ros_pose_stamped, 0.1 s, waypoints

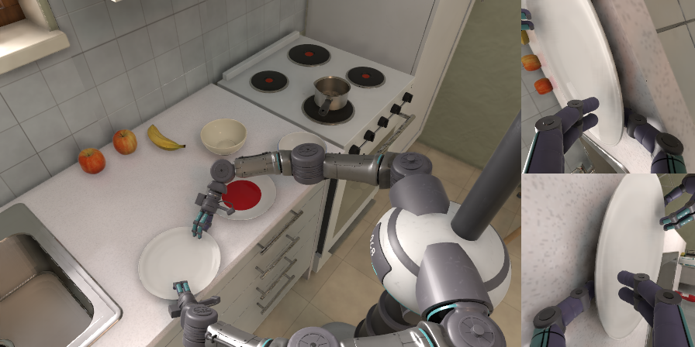R 508 -144 21, 31 74 -59, 22 55 81, 15, tips 0 -13 96, 8 13 97, -8 13 97. L 531 18 20, 46 -66 -59, -3 65 -76, 15, tips 0 14 97, 8 -13 97, -8 -13 97. Camera 324 386 812, 3 -69 -72, -100 -4 -1
right_pose: {position: {x: 0.5084, y: -0.1440, z: 0.0212}, orientation: {x: 0.172, y: 0.875, z: 0.442, w: 0.092}}
right_gripper: {position: 0.0147}
right_thumb: {thumb_x: 0.0000, thumb_y: -0.0132, thumb_z: 0.0964}
right_index: {index_x: 0.0076, index_y: 0.0129, index_z: 0.0967}
right_middle: {middle_x: -0.0076, middle_y: 0.0129, middle_z: 0.0967}
left_pose: {position: {x: 0.5314, y: 0.0175, z: 0.0204}, orientation: {x: -0.115, y: 0.884, z: -0.401, w: 0.210}}
left_gripper: {position: 0.0152}
left_thumb: {thumb_x: 0.0000, thumb_y: 0.0138, thumb_z: 0.0965}
left_index: {index_x: 0.0076, index_y: -0.0126, index_z: 0.0968}
left_middle: {middle_x: -0.0076, middle_y: -0.0126, middle_z: 0.0968}

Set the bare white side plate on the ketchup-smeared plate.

right_pose: {position: {x: 0.5082, y: -0.1441, z: 0.0213}, orientation: {x: 0.175, y: 0.874, z: 0.444, w: 0.091}}
right_gripper: {position: 0.0083}
right_thumb: {thumb_x: 0.0000, thumb_y: -0.0097, thumb_z: 0.0963}
right_index: {index_x: 0.0076, index_y: 0.0098, index_z: 0.0966}
right_middle: {middle_x: -0.0076, middle_y: 0.0098, middle_z: 0.0966}
left_pose: {position: {x: 0.5312, y: 0.0174, z: 0.0205}, orientation: {x: -0.119, y: 0.884, z: -0.403, w: 0.208}}
left_gripper: {position: 0.0108}
left_thumb: {thumb_x: 0.0000, thumb_y: 0.0140, thumb_z: 0.0963}
left_index: {index_x: 0.0076, index_y: -0.0095, index_z: 0.0967}
left_middle: {middle_x: -0.0076, middle_y: -0.0095, middle_z: 0.0967}
